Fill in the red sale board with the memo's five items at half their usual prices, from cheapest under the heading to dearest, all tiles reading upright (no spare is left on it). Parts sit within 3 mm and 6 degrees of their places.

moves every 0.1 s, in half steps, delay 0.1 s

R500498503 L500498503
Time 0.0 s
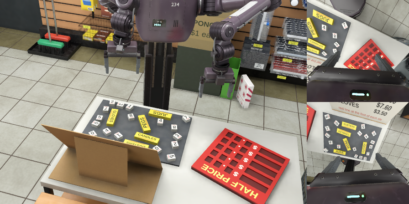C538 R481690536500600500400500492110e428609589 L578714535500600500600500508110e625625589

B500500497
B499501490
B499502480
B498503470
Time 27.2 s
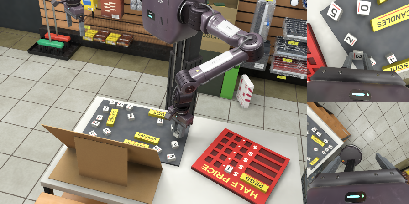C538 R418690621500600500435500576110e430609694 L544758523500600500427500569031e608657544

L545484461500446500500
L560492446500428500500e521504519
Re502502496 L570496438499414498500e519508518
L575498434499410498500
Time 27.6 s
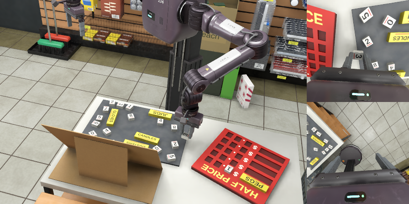C538 R418690621500600500435500576110e430609694 L555755513500600500404500528031e613657549

L575498434500410500500
L574498435500408500500
L572498436499410498500
L564498443499422498500
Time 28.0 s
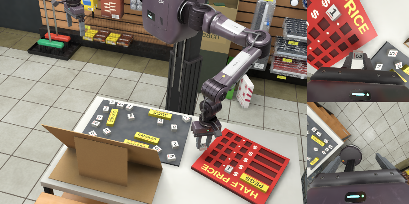C538 R418690621500600500435500576110e430609695 L570755499499600501406500467031e615657550

L552498453499434498500
L539506466499452498500
L526514479497468500500
L515518490497482500500
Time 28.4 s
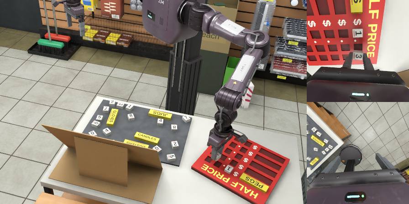C538 R418690621500600500435500576110e430609695 L582756488500600501435500424031e613657548

L506518498500492500500
L501514502
L501508502
hold
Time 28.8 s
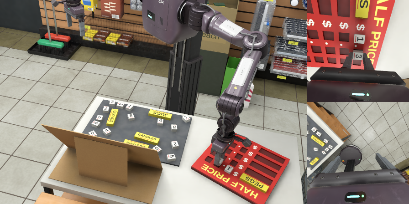C538 R418690621500600500435500576110e430609695 L584760486500600500442500419031e611657546

L500500503
hold
hold
L500500503
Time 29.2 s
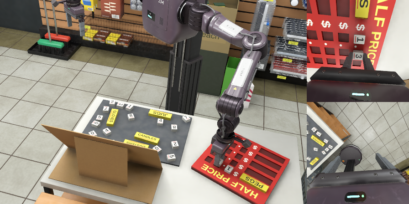C538 R418690621500600500435500576110e430609695 L584761486500600500442500419031e611657546

L498504504
L500506503
L500508503
L501506504
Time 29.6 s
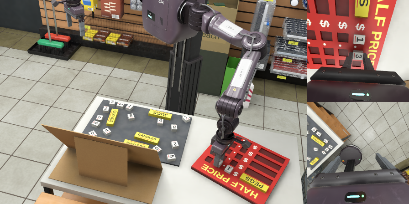C538 R418690621500600500435500576110e430609695 L583763486500600500442500419031e610658546

L501506504
L501504502
hold
hold
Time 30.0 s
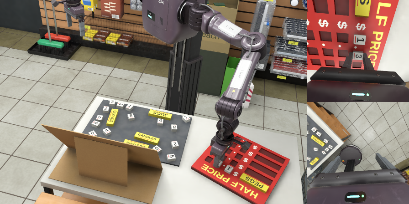C538 R418690621500600500435500576110e430609695 L584764486500600501442500419031e610658545

L501496502499500498510
L501498502499500498506
hold
hold
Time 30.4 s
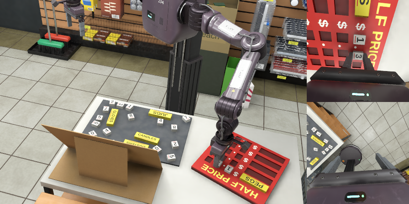C538 R418690621500600500435500576110e430609695 L583764486500600500442500419031e609658545

hold
hold
L498494504
L498482504
